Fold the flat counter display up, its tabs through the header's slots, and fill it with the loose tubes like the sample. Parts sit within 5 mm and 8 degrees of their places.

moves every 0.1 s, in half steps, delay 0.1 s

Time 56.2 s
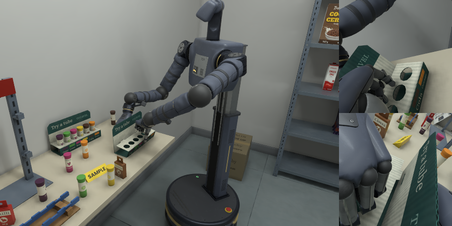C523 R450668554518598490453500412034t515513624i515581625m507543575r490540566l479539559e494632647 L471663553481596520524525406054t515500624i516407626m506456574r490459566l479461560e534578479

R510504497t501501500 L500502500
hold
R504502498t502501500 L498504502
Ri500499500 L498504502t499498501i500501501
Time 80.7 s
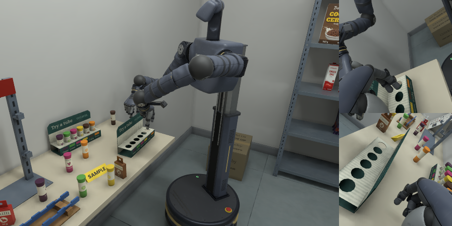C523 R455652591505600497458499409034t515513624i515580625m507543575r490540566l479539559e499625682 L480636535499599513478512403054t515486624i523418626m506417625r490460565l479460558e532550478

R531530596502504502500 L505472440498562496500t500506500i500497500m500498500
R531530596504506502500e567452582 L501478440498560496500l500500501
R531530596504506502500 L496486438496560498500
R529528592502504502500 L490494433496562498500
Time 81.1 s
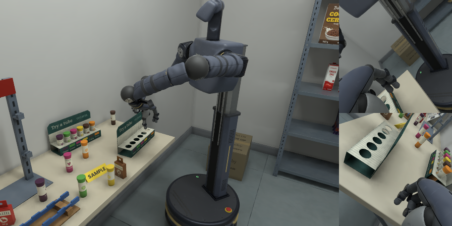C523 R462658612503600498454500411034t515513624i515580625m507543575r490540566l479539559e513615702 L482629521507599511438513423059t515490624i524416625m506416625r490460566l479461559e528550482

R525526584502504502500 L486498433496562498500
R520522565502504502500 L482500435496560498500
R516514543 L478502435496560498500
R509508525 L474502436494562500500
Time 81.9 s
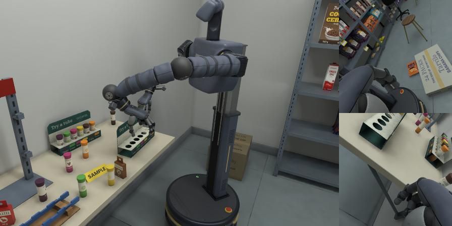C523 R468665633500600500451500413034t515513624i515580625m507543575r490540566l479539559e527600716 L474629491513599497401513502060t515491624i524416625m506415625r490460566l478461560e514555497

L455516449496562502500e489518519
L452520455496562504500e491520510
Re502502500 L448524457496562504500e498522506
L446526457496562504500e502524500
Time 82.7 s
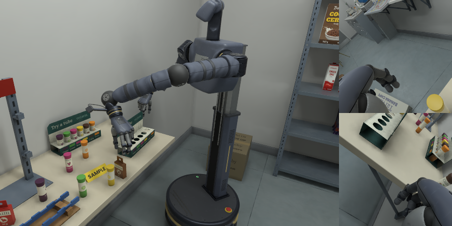C523 R468665633500600500451500413034t515513624i515580625m507543575r490540566l479539559e527600715 L453637470502599485441513579060t515491624i524416625m506415625r490460566l478461560e512564500

L464528472500542504500e511520487
L475528483498530504500
L484522493498516504500
L492514500500506502500
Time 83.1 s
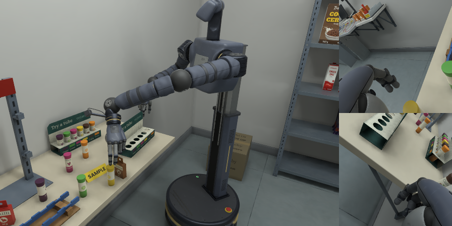C523 R468665633500600500451500413034t515513624i515580625m507543575r490540566l479539559e527600715 L446643463495599485468512594060t515491624i524416625m506415625r490460566l478461560e515568497

hold
hold
hold
L500500500t500498500i500501500m500501500
L502508500500502500500t500494500i500505500m500505500
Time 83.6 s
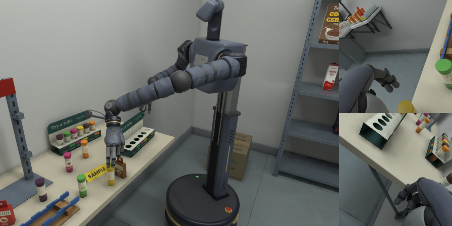C523 R468665633500600500451500413034t515513624i515580625m507543575r490540566l479539559e527600715 L445645463494599486470512595060t515491624i524416625m506415625r490460566l478461560e515569497

L502516500500504500500
L500524500t500495500i500505500m500505500
L500530500500502500500t500496500i500505500m500505500
L500528502t500496500i500505500m500505500
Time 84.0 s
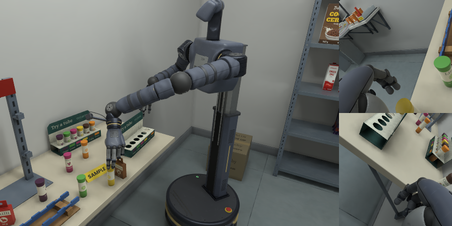C523 R468665633500600500451500413034t515513624i515580625m507543575r490540566l479539559e527600715 L445648463494599486472512595050t515485624i524421625m506420625r490460566l478461560e515571497

L500520500t500496500i500505500m500505500
Lt500496500i500505500m500505500
L502502500t500496500i500505500m500505500
Lt500496500i500505500m500505500
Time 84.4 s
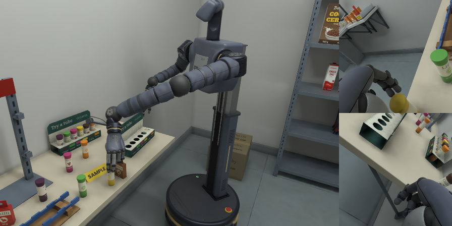C523 R468665633500600500451500413034t515513624i515580625m507543575r490540566l479539559e527600715 L445652463494599486473512595039t515480624i524427625m506427625r490460566l478461560e514574499

Lt500496500i500505500m500505500
Lt500496500i500505500m500505500
Lt500496500i500503500m500505500
L500500500t500499500i500501500m500501500
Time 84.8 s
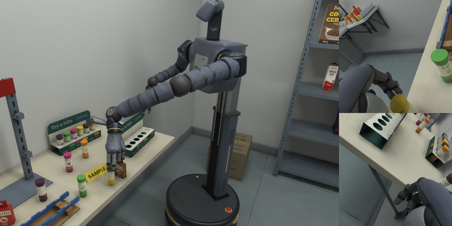C523 R468665633500600500451500413034t515513624i515580625m507543575r490540566l479539559e527600715 L445652463494599486473512595029t515477625i524432626m506433625r490460566l478461560e514574499

Lt500494499i500503499m500501499r500500499
L500494500t500489497i499505498m500503498r500500497l501500497
L500484500t501487497i499506498m500505498
L500474500r500500497
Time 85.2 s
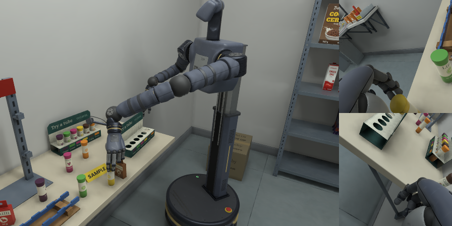C523 R468665633500600500451500413034t515513624i515580625m507543575r490540566l479539559e527600715 L445652463494599486473512595028t515476624i524433625m506433625r490460565l479461559e514574499

L500470500i499507499m500506499r500500497l501500497
L500472500
L500480500m499506498r500500497
L500490500r500499497l500500498
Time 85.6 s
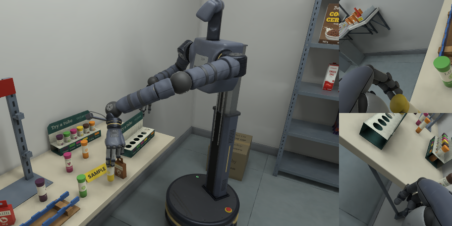C523 R468665633500600500451500413034t515513624i515580625m507543575r490540566l479539559e527600715 L445646463494599486473512595027t515475624i524433626m507434626r490460561l479461555e515570497

hold
hold
Lr500499498l500499499
hold
hold
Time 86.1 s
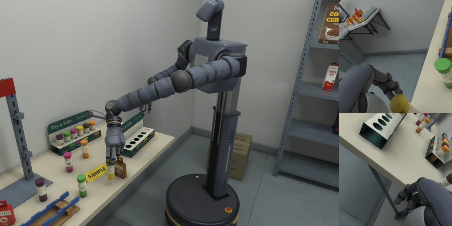C523 R468665633500600500451500413034t515513624i515580625m507543575r490540566l479539559e527600715 L445645463494599486473512595027t515475624i524434626m506434625r490459557l479460552e515569496

L500490500r499499499l500499499
L500478500500502500500
L502458500500506500500
L502438500500512500500
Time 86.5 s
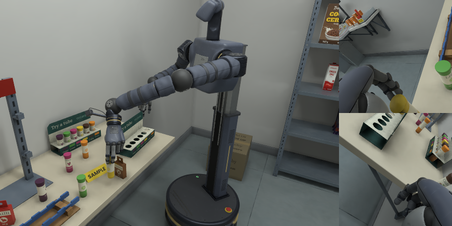C523 R468665633500600500451500413034t515513624i515580625m507543575r490540566l479539559e527600715 L445642463494599486474512596027t515476624i524434626m506434625r490458556l478459551e516567495

L500418498500520500500
L500404500500526500500
L502398504500530500500
L505402510500532500500
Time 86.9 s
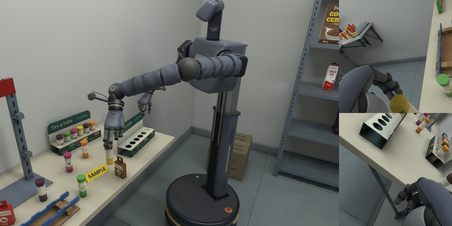C523 R468665633500600500451500413034t515513624i515580625m507543575r490540566l479539559e527600715 L445623463491599487490513599027t515476624i524434626m506434625r490458556l478459551e521554488

L508422531500534500500
L513444551500534500500
L518468575500532500500
L523486593502532500500
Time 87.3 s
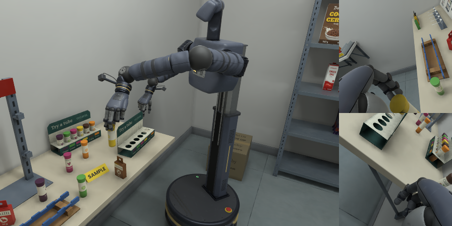C523 R468665633500600500451500413034t515513624i515580625m507543575r490540566l479539559e527600715 L447608471488599489515513598027t515475624i524434626m506434625r490458556l478459551e531542481

L524498602502532500500
L524500604500532500500
L526500606500532500500
L526500606500534498500
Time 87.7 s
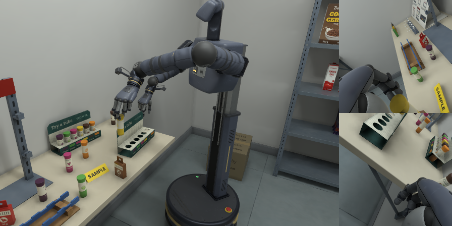C523 R468665633500600500451500413034t515513624i515580625m507543575r490540566l479539559e527600715 L452607494485599492539513591027t515476624i524434626m506434625r490458556l478459551e534537480

L524500606500534498500
L524500606500532500500
L526500606502532500500
L526500604502532500500e479486525
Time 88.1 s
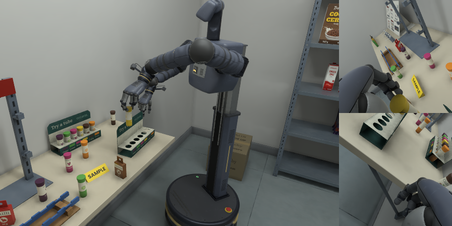C523 R468665633500600500451500413034t515513624i515580625m507543575r490540566l479539559e527600715 L458607518484599496561513578027t515476624i524434626m506434625r490458556l478459551e532535482

L526500604500532500500
L524502602500534500500
L521512593502534500500
L518528579502532500500
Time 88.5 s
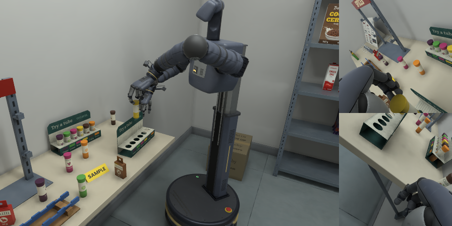C523 R468665633500600500451500413034t515513624i515580625m507543575r490540566l479539559e527600715 L464607540483599500578514561027t515475624i524434626m506434625r490458556l478459551e526533488

L513552553500532500500
L508574531500532500500
L503586512500528500500
L502588502502524500500
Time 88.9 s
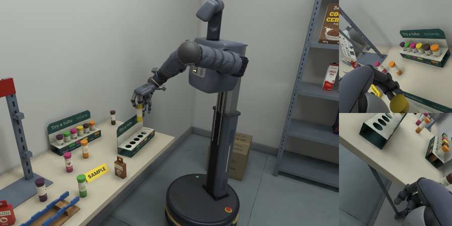C523 R468665633500600500451500413034t515513624i515580625m507543575r490540566l479539559e527600715 L466620551484599504591513540027t515476624i524434626m506434625r490458556l478459551e521539491

L502578498502516500500
L502562498500508500500
L500540500
L500524500
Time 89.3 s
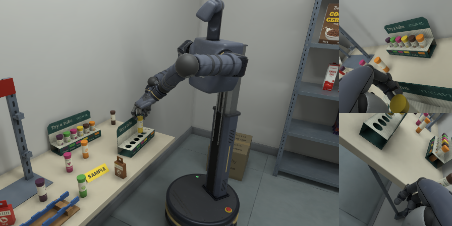C523 R468665633500600500451500413034t515513624i515580625m507543575r490540566l479539559e527600715 L466636551484599506594513530027t515476624i523434626m506434625r490458556l478459551e520551490

hold
hold
hold
L500500500
hold
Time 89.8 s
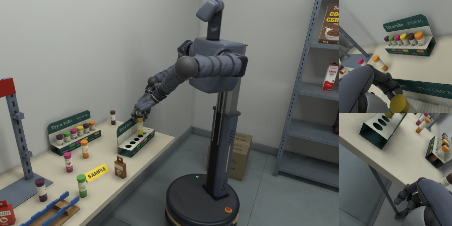C523 R468665633500600500451500413034t515513624i515580625m507543575r490540566l479539559e527600715 L466638551484599506594513531027t515476624i523434626m506434625r490458556l478459551e519553490

L500504500
L500506498
L500512498
L500516498
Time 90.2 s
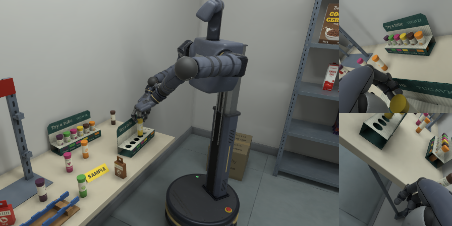C523 R468665633500600500451500413034t515513624i515580625m507543575r490540566l479539559e527600715 L466639551484599506594513531027t515475624i523434626m506434625r490458556l478459551e519554490

L500518500
L500518500
L500524500e496514504
L500530500e494516506
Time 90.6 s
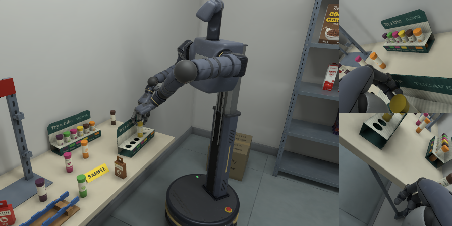C523 R468665633500600500451500413034t515513624i515580625m507543575r490540566l479539559e527600715 L466644551484599506594513531027t515476624i523434626m506434625r490458556l478459551e519557490

L500532500
L500532500
L500528498
L500520500
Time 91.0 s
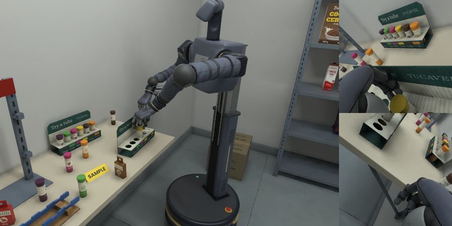C523 R468665633500600500451500413034t515513624i515580625m507543575r490540566l479539559e527600715 L466651551484599506594513531027t515476624i523434626m506434625r490458556l478459551e518561492

L502510500
hold
hold
L500504500
Lt500491499i499505499m501503499l500499500
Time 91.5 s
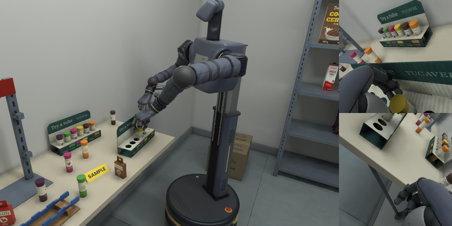C523 R468665633500600500451500413034t515513624i515580625m507543575r490540566l479539559e527600715 L466652551484599506594514531027t515476624i523434626m506434625r490458556l478459551e518563492

Lt500497500i500502500m500501500l500499500
L500502500t500501500i500499500m500499500l500501500
L500500500t500502500i500498500m499498500l500501500
L500496500t500503500i500497500m500497500
L500490500t500504500i500496500m500496500
L500484496t500511500i500487500m500488500r500500503l501500501
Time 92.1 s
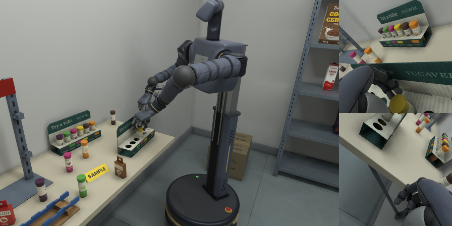C523 R468665633500600500451500413034t515513624i515580625m507543575r490540566l479539559e527600715 L466652551484599506594513531033t515478625i524431626m506431625r490458556l478459551e518563492

L501476484500496500500t500512500i500485500m500485500r500501504l501501505
L502470470500488498500i500489499r500502507
L503468446498478498500l500501502
L504468426498472498500m501498500r500501505l501501503
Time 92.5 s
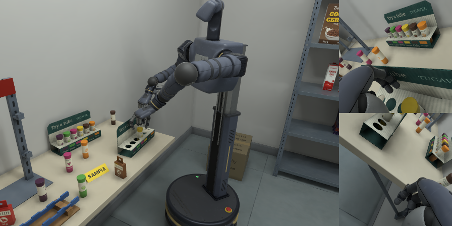C523 R468665633500600500451500413034t515513624i515580625m507543575r490540566l479539559e527600715 L466646546485599505592513537059t515490625i524416626m506416625r490460562l478460556e519559490

L505472414500466496500r500500502
L505476406500462496500r500500502
L506478402498462496500l500500502e536474470
L506482402500462494500e538476470
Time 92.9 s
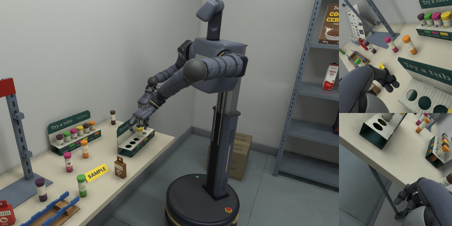C523 R468665633500600500451500413034t515513624i515580625m507543575r490540566l479539559e527600715 L467640526486599501580511560061t515491625i524415625m507415625r490460566l479461558e527554482

L504486400500462494500e536484474
L504492400500462496500
L506496400500462496500
L506500400500462496500
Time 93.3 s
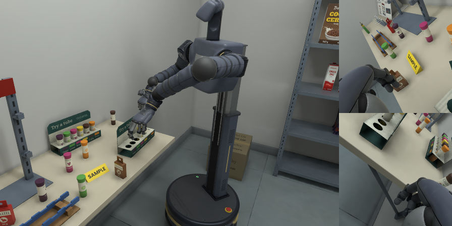C523 R468665633500600500451500413034t515513624i515580625m507543575r490540566l479539559e527600715 L468638504490600498559507580061t515491625i524415625m507415625r490460566l478461560e535550476

L504500400500462496500
L504500400500462496500
L504500400502462496500
L506500398502462496500
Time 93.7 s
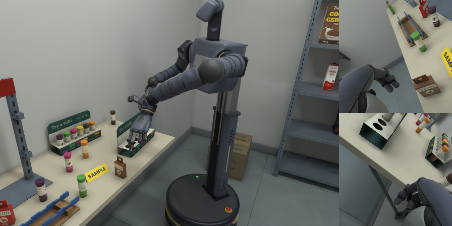C523 R468665633500600500451500413034t515513624i515580625m507543575r490540566l479539559e527600715 L469638482494600497534505594061t515491625i524415625m507415625r490460566l478461560e541551472

L506500398502462496500
L504498400502462496500e500502500
L504498400502464498500
L504498402502464498500
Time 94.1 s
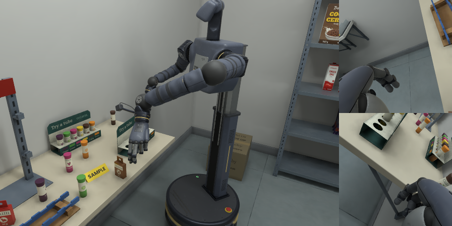C523 R468665633500600500451500413034t515513624i515580625m507543575r490540566l479539559e527600715 L471638459498600498505502600061t515491625i524415625m507415625r490460566l478461560e543552471

L505500408502466498500
L505500420502470498500
L503500442500478498500
L502500464500486500500
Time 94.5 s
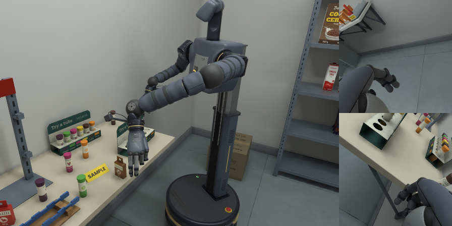C523 R468665633500600500451500413034t515513624i515580625m507543575r490540566l479539559e527600715 L472638440500600500481500598061t515491625i524415625m507415625r490460566l478461560e541556472

L501498482500492500500
hold
hold
hold
B502500496
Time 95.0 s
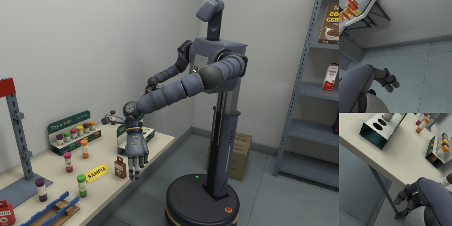C523 R468665633500600500451500413034t515513624i515580625m507543575r490540566l479539559e527600715 L472638437500600501476499597061t515491625i524415625m507415625r490460566l478461560e539557473

L500500500 B507500485
B513500468
R496502502 L494502502 B519499453
L492502504 B524499441
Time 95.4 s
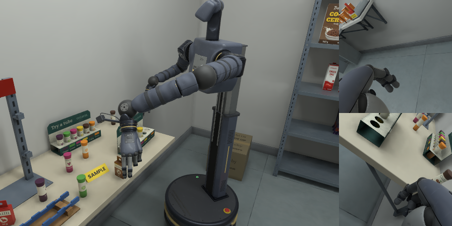C523 R468664636500600500447500415034t515513624i515580625m507543575r490540566l479539559e530600716 L462637440500600500480499598061t515491625i524415625m507415625r490460566l478461560e531557473

R498502504 B528498435
R500500502500502500500 L498500502 B529498433
R502500500 B527498436
B524499443
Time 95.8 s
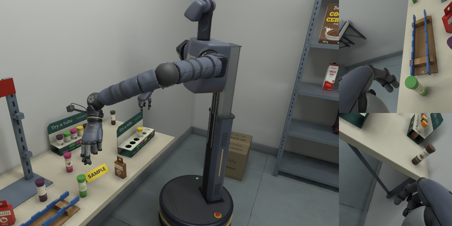C523 R465665653500600500431500427034t515513624i515580625m507543575r490540566l479539559e542600718 L421638462500600500500500600061t515491625i524415625m507415625r490460566l478461560e496557480

B520499452
B515499465
L504498498 B508500481
R502498498 L504498496
